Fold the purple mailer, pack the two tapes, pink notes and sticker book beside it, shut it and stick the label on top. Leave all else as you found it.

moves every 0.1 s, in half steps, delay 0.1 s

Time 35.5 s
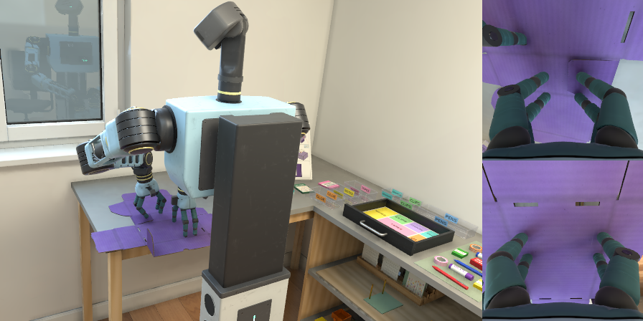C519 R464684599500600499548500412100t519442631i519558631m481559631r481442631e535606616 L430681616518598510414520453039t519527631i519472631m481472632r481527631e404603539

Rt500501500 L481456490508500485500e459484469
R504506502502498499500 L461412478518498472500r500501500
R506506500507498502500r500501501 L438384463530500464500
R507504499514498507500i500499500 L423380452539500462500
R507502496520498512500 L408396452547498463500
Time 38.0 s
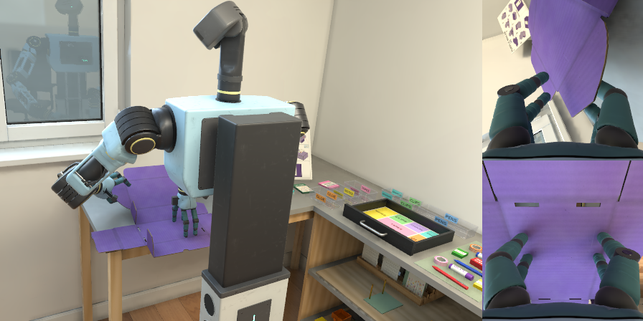C519 R464684599499600500549501413100t519442631i519558631m481558631r481442631e535606616 L399663625542535584455588486041t518530632i519472631m481472632r481528631e399617510

Rm500498500 L558414402552502527500t500496499
L562432396552502527500t501496499
L562448396550502526500
L560462397549502524500e601542397
Ri500499500 L555474404545500522500e617542412
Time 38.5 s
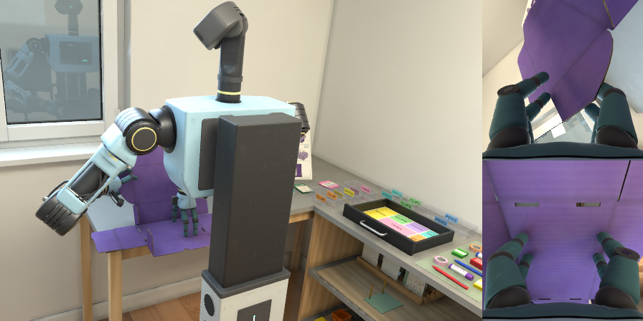C519 R464684599500600500549500413100t519442631i519558631m481558631r481442631e535606616 L410646605538512592438577515039t518528631i519472631m481472632r481528631e403621482

L537486429533498517500t500497499e595530442
L521494459e558518470
Ri500499500r500499500 Lm500500499
Rm500499500
hold
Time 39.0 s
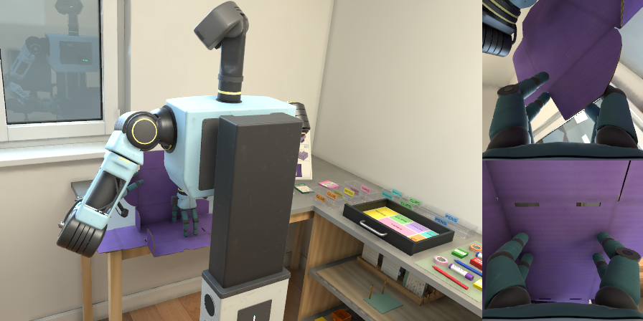C519 R464684599500600500550500413100t519442631i519558631m481558631r481442631e535606616 L417642593537498593430565530038t519527631i519472631m481472632r481528631e419626471

Ri500499500
L487500497499500498500m500501500
L460500492495500497500t500499500m500502500
Rt500500499m500499501 L433500488493500495500
L415500485492500496500m500501500
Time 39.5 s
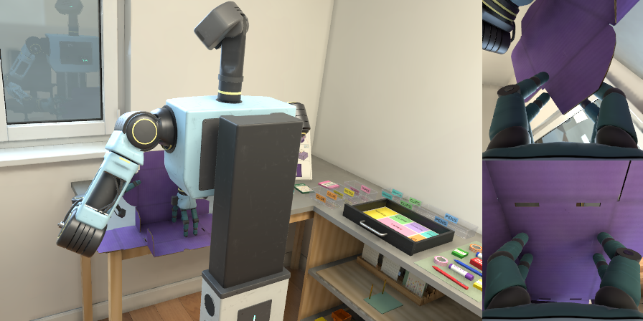C519 R464684599500600500550500413100t518442631i519558631m481558631r481442631e535606616 L414643592538498593431566529037t519526631i519472631m481472631r481528631e419626471

L409500485491500495500t500501500e472490513
L409498485491500495500e470490514
L432504481477496498500e461472491
L473512473454490507500t500501500
R512490493503500500500t500500501 L510518468435486513500
